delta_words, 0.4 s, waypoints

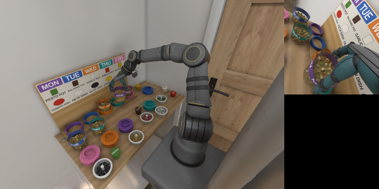R -143 423 648, 0 100 0, -100 0 -10, 81, tips 12 -10 103, 18 89 104, 3 84 105. Base. Camera 1486, -1 58 82, 100 2 0

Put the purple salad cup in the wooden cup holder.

R left 92 up 1 near 59 ccw 5 close 12t500515504i499491502m501494500 B500500500
